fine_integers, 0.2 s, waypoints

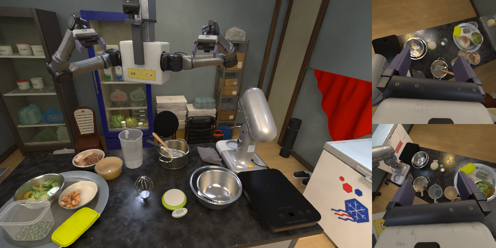R 479 -39 1488, 43 73 -53, 82 -56 -10, 94. L 303 463 1478, 81 -3 -59, -4 -100 0, 94. Base. Camera 1267 606 1569, -87 -20 -45, -24 97 4
47930,-3901,148752,-21227,-10492,-10987,9400,30330,46346,147780,27872,-638,14108,9400,0,0,0

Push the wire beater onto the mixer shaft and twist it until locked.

47930,-3901,148752,-21234,-10495,-10990,9400,34453,46345,146780,27873,-638,14114,9400,-25,-5,-6
